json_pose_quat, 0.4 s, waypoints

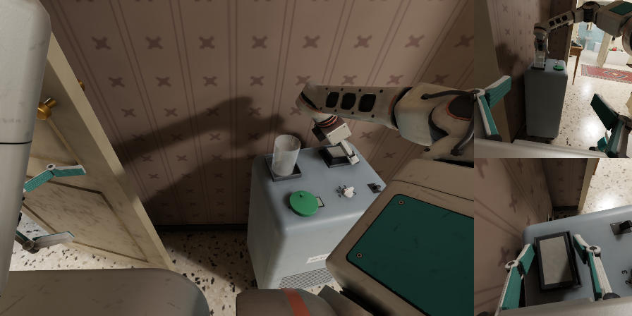R 736 -593 752, 12 -60 -79, -98 -19 0, 78. L 477 99 867, 23 -97 -11, -97 -21 -12, 144. Camera 192 -226 1280, 70 -2 -72, -2 -100 0
{"right": {"position": [0.736, -0.593, 0.752], "rotation": [0.204, 0.731, -0.601, 0.251], "gripper": 0.078}, "left": {"position": [0.477, 0.099, 0.867], "rotation": [0.383, 0.554, -0.496, 0.548], "gripper": 0.144}}

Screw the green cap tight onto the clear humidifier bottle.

{"right": {"position": [0.736, -0.592, 0.754], "rotation": [0.206, 0.731, -0.600, 0.252]}, "left": {"position": [0.477, 0.099, 0.868], "rotation": [0.382, 0.553, -0.496, 0.549]}}
